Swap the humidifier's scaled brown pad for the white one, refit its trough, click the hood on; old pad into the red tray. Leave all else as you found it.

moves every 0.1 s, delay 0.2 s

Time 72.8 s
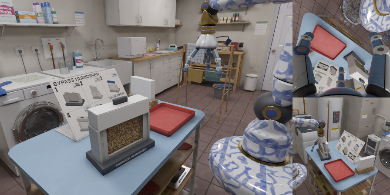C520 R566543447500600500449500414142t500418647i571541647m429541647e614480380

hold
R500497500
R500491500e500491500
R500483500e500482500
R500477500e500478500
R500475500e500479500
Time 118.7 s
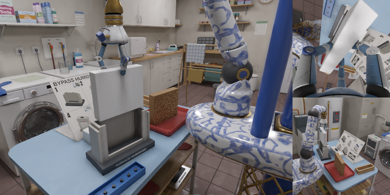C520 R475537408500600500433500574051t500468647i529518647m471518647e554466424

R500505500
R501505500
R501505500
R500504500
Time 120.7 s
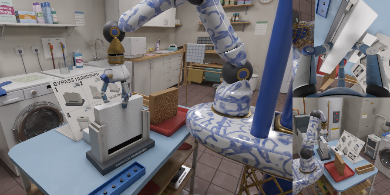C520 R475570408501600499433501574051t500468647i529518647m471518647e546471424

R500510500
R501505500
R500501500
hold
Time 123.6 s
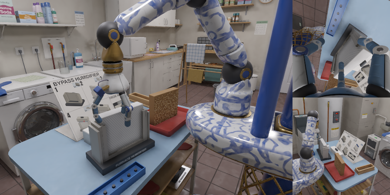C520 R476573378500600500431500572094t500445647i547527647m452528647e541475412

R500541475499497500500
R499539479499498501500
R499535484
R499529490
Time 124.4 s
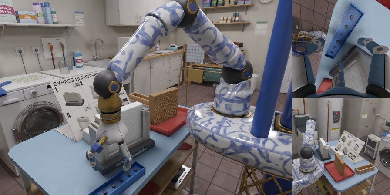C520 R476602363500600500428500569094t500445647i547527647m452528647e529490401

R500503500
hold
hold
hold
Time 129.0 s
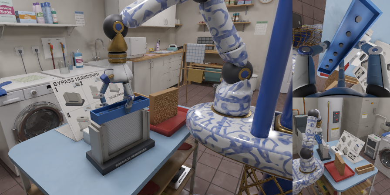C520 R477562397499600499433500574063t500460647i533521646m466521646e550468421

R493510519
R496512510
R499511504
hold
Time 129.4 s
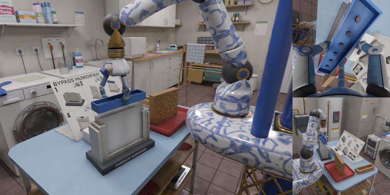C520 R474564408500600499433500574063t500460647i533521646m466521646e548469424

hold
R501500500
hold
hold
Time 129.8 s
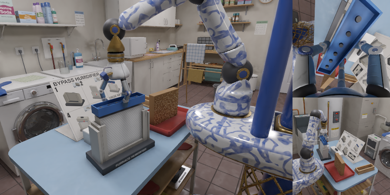C520 R474566408500600500433500574063t500460647i533521646m466521646e548470424

R500501499
R500502499
R500504499
R501505500
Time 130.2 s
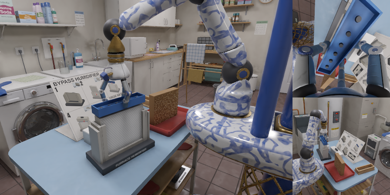C520 R474566408500600500433500574063t500460647i533521646m466521646e547470424

R501504500
R500504500
R500504500
R500505500
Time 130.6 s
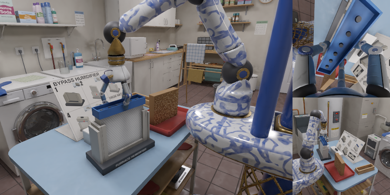C520 R475568408500600500433500574063t500460647i533521646m466521646e547470423

R500505500
R500504500
R500504500
R500504500
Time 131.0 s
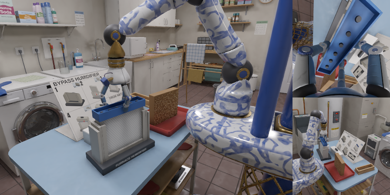C520 R475571408500600500433500574063t500460647i533521646m466521646e546471423

R500499500
R500499500
hold
hold
hold
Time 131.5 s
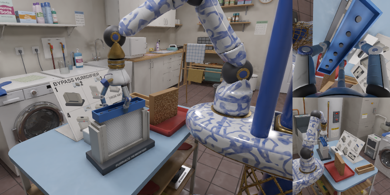C520 R474571408500600500433500574065t500459647i534522646m466521646e545471423

hold
Rt500502500i501499500m500499500
Rt500501500i500499500
R500499500t500501500i500499500m500499500
Rt500500499i501500500m499500500
Rt500499500
Rt500499500i502501500m498501500
Rt500497500i504502500m496502500
Rt500491499i509504500m491504500
Rt500490499i510504500m490504500
R501499500t500493500
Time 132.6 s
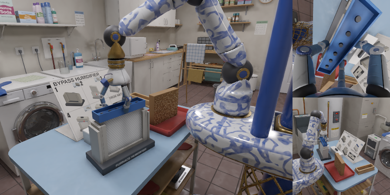C520 R474571407500600500433500574075t500454647i538524646m461524646e546471423

R501492501
R500483501
R499476501
R497471504
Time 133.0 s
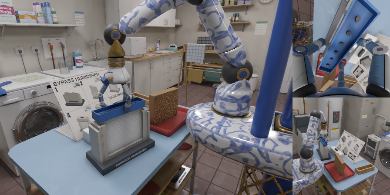C520 R475567408500600500433500574090t500447647i545527646m454526646e547470424

R492473514
R485478525
R478491535
R474503541
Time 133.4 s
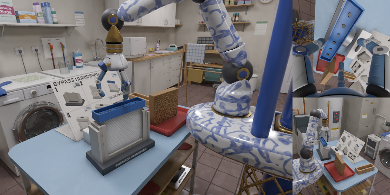C520 R471556413499600500433500574090t500447647i546527646m454527646e548469425

R474515542500498500500
R477524541500496500500
R479531538500495501500
R481536534500493501500
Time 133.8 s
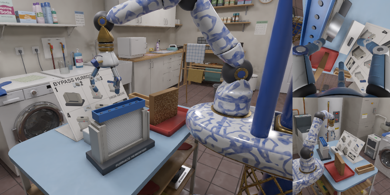C520 R460562431501600499431501572090t500447647i546527646m454527646e538476432

R484540528501493501500
R488541522501494501500
R493538513
R497533507500499501500
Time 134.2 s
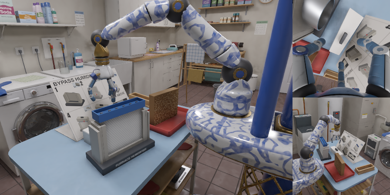C520 R453578444501600500424501565090t500447647i546527646m454526646e529486438

R499525502
R500517500
R500510499
R500504500
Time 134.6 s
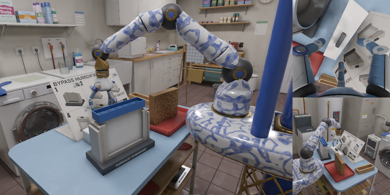C520 R453590446500600500423500564090t500447647i546527646m454526646e526491440

R500501500
hold
hold
R500508500t500505500i495497500m505497500
R500516501500499500500t500511500i491494500m510494500
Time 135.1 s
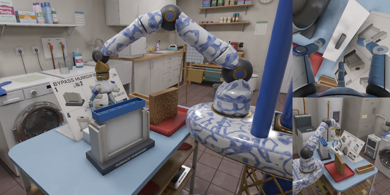C520 R452591445500600500423500564090t500447647i546527646m454526646e525491440

R499522501t500512500i490494500m511494500
R499524501t500512500i490494500m510494500
R500521500t500512500i490494500m510494500
R500515500t500501500i499499500m501499500
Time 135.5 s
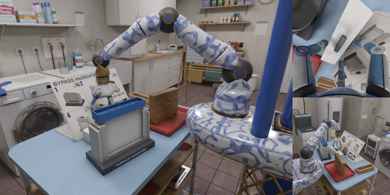C520 R452598446500600500423500564069t500458647i537521646m463521646e522496440

R500508500t500510498i488493497m512493497
Rt500503500i498499500m501499500
Rt500504500i497498501m503498501
Rt500507498i491495498m509495498
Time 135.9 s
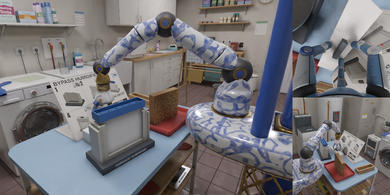C520 R452604446500600500423500564048t500468646i528516645m473516645e521498440

Rt500501501i499500501m501500501
Rt500505501i496498501m504498501
Rt500509501i495497501m505497501
Rt500512500i490494500m510494500
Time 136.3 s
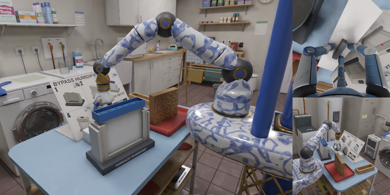C520 R452604446500600500423500564039t500472646i524514646m477514646e521498440

Rt500505498i493496497m507496497
Rt500515492i480488489m520489489
Rt500526484i469482476m531482476
Rt500531480i469480473m531480473
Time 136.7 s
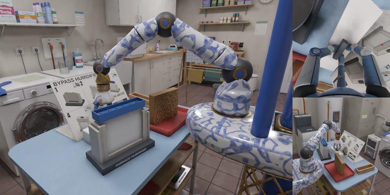C520 R452604446500600500423500564022t500480646i516510645m484510645e521498440

Rt500530480i476481477m523481477
Rt500531480i477480478m523480478
Rt500531480
Rm523479478
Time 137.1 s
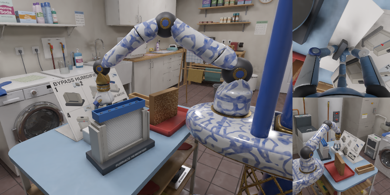C520 R452604446500600500423500564009t500483645i506508641m495508641e521498440

hold
Ri477479477
hold
hold
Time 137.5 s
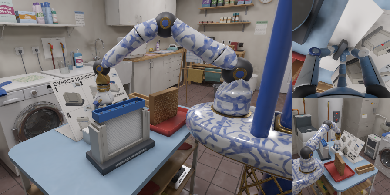C520 R452604446500600500423500564009t500482645i506508641m495508641e521498440

R501498501t500531479i478478477m522478477
hold
R500499500
hold
hold
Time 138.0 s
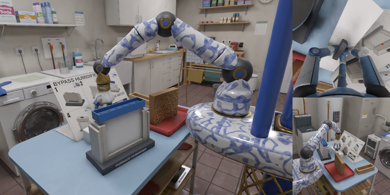C520 R452604446500600500423500564009t500482645i506508641m495508641e521497440

R501491500m521478477
R501481500
R500471500
R500464500i479478478m520477478
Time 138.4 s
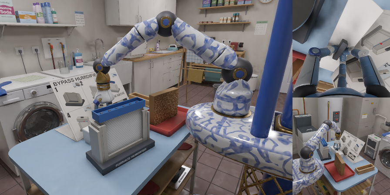C520 R452600446500600500423500564009t500482645i506508641m495508641e522495440

R500455498
R501450495
R501448491500503499500
R502447487500505499500
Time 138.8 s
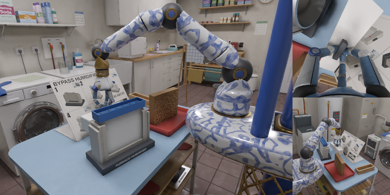C520 R452582445499600500423500564009t500482645i506508641m495508641e528488439

R504449482500506500500
R506451478500507500500i480477479m519477479
R510455473500506499500
R514459467500505499500
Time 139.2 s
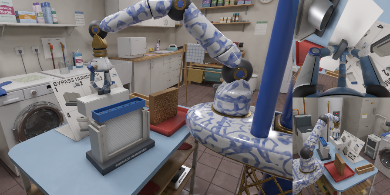C520 R454558436499600500430499571009t500482645i506508642m495508641e534480434

R519467463500503500500
R524474461
R528483462
R529491464t500532479i481477479m518476480
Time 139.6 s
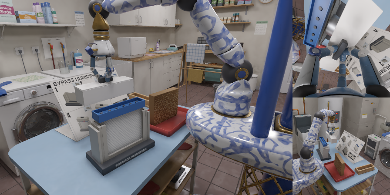C520 R462546422499600500432499574009t500482645i506508642m495508641e543472427

R526499471
R522503478
R515505486i482477480
R509506492
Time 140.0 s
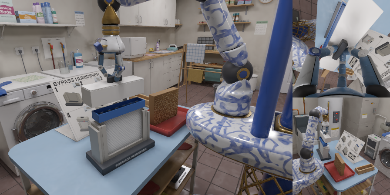C520 R473544409499600500432499574008t500482645i506508642m495508642e553467423

R504504497
hold
Rt500532478i483476480m516476480
hold
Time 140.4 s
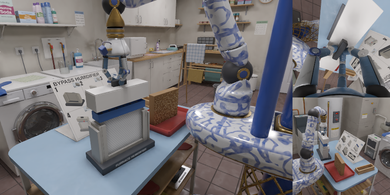C520 R475546407499600500432500573008t500482645i506508642m495508642e554466423

R500501500
R500507500499501499500
R500515500
R500521500i484476481m515476481
R500522500
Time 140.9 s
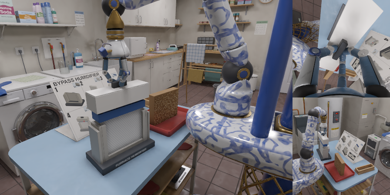C520 R475550407500600499433501574008t500482645i506507642m495507641e553467423

R501518500
R500513500
R500506500
Ri485476482m514475482
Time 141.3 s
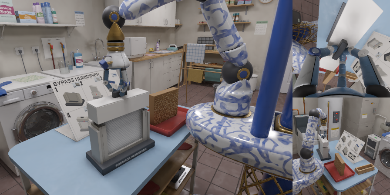C520 R475558407500600499433501574008t500482645i506507642m495507641e550468423

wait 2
R501500500
R501501500
R500502500i486475482m513475482
R500503500
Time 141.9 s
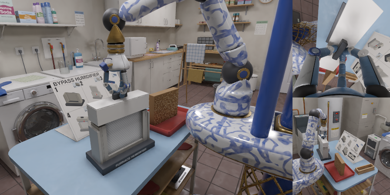C520 R475559407500600499433501574008t500482645i506507642m495507642e550468423

R500504500
R500504500
R500504501
R500504501t500533477i487475483m512475483
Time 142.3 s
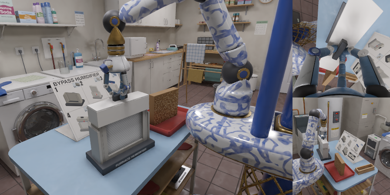C520 R475560407500600499433501574008t500481645i506507642m495507641e550468423

R501504500
R501504500
R500504500
R500504500
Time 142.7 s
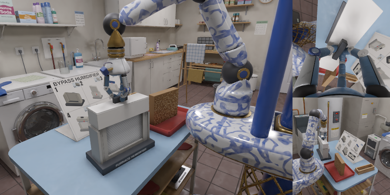C520 R475562407500600499433501574008t500481645i506507642m494507642e549469423

R500503500
R500499500
hold
hold
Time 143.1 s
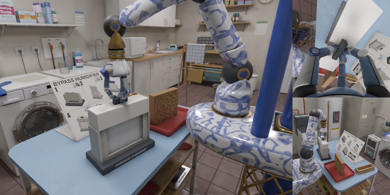C520 R475563407500600499433501574008t500481645i506507642m494507641e549469423

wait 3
R501503500
R501507500
R501510500
R501513500
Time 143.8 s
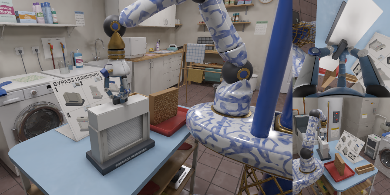C520 R475563407500600499433500574008t500481645i506507642m494507641e549469423

R500513500t500532480i475482475m525482475
hold
R501507500
R500502500500500500500t500531481m524481476
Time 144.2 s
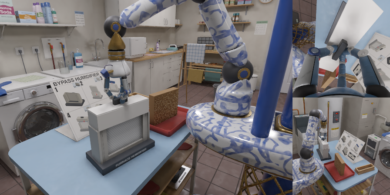C520 R475564407500600499433501574008t500482644i505508641m495508641e548469423

R500499500
R500496500
hold
hold
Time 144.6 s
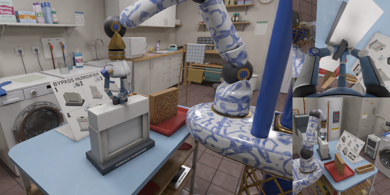C520 R475564407500600499433501574008t500482645i505508642m495508641e549469423

hold
R500498500t500517492i486489489m514489489
R500499501t500500499i499500500m501500500
Rt500499500i501500500m499500500
Rt500499500i501501500m499501500
R500500500t500499499i501501499m499501499
Rt500499499i502501499m498501499
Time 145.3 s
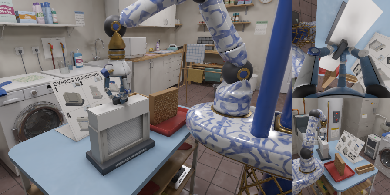C520 R475563407499600499433501574014t500479646i507509642m493509642e549469423

Rt500491500i512505502m488505502
R501498500t500483501i519508504m481508504
R501492500t500480501i524510504m476510504
R500485500t500481501i523510503m477510503
R499478500t500487501i517508501m482508502
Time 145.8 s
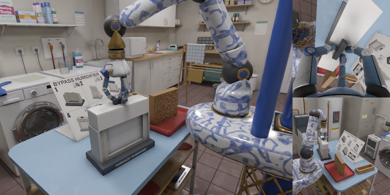C520 R475563407500600499433501574040t500467646i520515645m480515644e550468423

R499472500t500494500i511505500
R502468500t500498500m495502500
R504466501
R510472502
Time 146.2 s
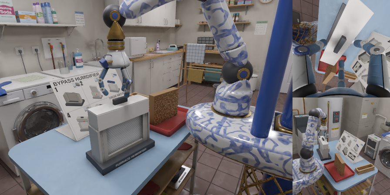C520 R475550407499600499433500574080t500451646i541524646m459524647e553466423

R515483502
R514495502
R509503502
R504504501
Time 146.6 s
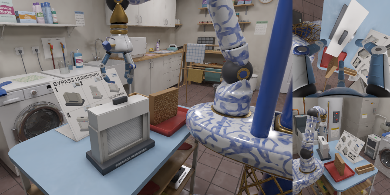C520 R480542408499600499433500574081t500451646i542524646m458524647e559463423

hold
hold
hold
hold
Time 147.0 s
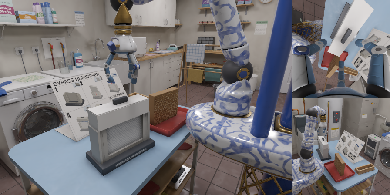C520 R481543408499600499433501574081t500451646i542524646m458524647e560463423

hold
hold
hold
hold
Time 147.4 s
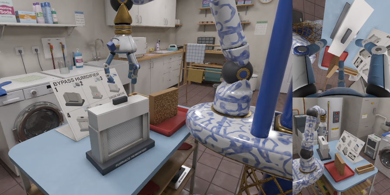C520 R481544408500600499433501574081t500451646i542524646m458524647e560463423

hold
hold
hold
hold
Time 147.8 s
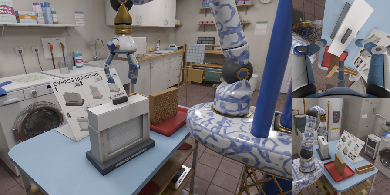C520 R481544408500600499433501574081t500451646i542524646m458524647e560463423

done
